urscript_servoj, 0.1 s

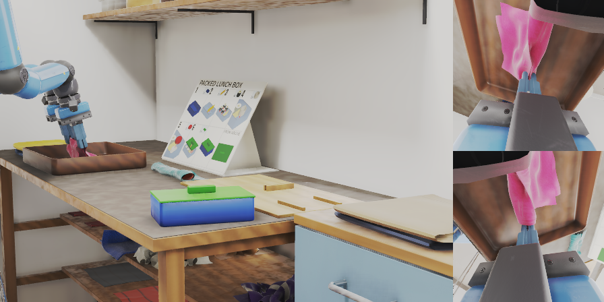R joints -44 12 85 -11 -87 -41, 446 79 79, 25 -3 -97, 96 -10 25, 2. L joints 1 -5 105 2 -86 -96, 459 213 79, 25 -3 -97, -96 10 -25, 4. Torso joints 759. Base. Camera -420 -2020 344, 55 83 -13, 83 -55 -1
servoj([-0.7703, 0.2094, 1.4777, -0.1935, -1.5225, -0.7082]) # right
rq_move(250) # right
servoj([0.0110, -0.0887, 1.8310, 0.0289, -1.4934, -1.6792]) # left
rq_move(245) # left
set_torso([0.759])
set_base([0.000, 0.000, 0.0000])

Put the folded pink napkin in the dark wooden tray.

servoj([-0.7925, 0.1892, 1.4971, -0.1919, -1.5340, -0.6874]) # right
rq_move(253) # right
servoj([0.0135, -0.1249, 1.8590, 0.0275, -1.4897, -1.6820]) # left
rq_move(252) # left
